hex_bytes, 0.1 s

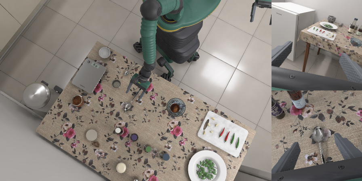R -14 1326 265, -36 78 -51, -82 0 57, 80. L 794 1204 714, -17 26 -95, -98 1 18, 110. Base. Camera 2224, 0 98 22, 100 0 0

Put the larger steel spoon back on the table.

done
